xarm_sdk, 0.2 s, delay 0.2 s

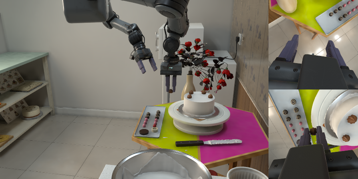R 369 -169 162, 0 0 -100, 97 -26 0, 18. L 299 110 183, 32 -53 -78, -85 -52 0, 70. Base. Camera 150 -1261 553, 4 94 -33, 100 -5 -3
right.set_servo_cartesian([368.9, -169.3, 162.1, 179.9, 0.0, 75.0])
right.set_gripper_position(164)
left.set_servo_cartesian([299.0, 110.3, 183.1, -180.0, -38.3, -58.7])
left.set_gripper_position(637)
base.move(0.0, 0.0, 0.0)

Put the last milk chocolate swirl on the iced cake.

right.set_servo_cartesian([437.9, -232.4, 199.0, 179.9, 0.1, 74.9])
right.set_gripper_position(143)
left.set_servo_cartesian([299.2, 110.1, 183.1, -179.9, -38.3, -58.7])
base.move(-0.2, 0.0, 0.0)
